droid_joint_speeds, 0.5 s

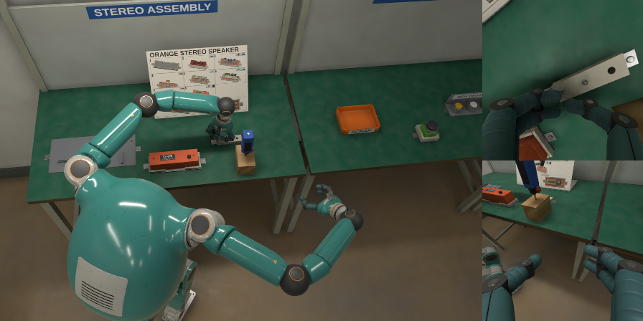R joints 144 132 -123 89 149 -71 6, 428 -506 128, 47 66 -58, 82 -57 0, 62, tips 0 -40 145, 12 39 147, -12 39 147. L joints 131 21 -97 59 -72 84 -25, 565 -60 36, 0 11 -99, 2 -99 -11, 4, tips 0 12 127, 12 -10 129, -12 -10 129. Torso joints 346. Base. Camera -384 -491 1591, 49 17 -86, 40 -91 5

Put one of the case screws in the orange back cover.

[0.00, 0.00, 0.00, 0.00, 0.00, 0.00, 0.00, 0.51, 0.000, 0.000, 0.000, 0.000, 0.000, 0.000, 0.000, 0.000, 0.000, -0.02, 0.01, 0.00, 0.02, 0.00, -0.02, 0.00, 0.92, 0.000, 0.000, 0.000, 0.000, 0.000, 0.000, 0.000, 0.000, 0.000, 0.000, 0.000, 0.000, 0.000]
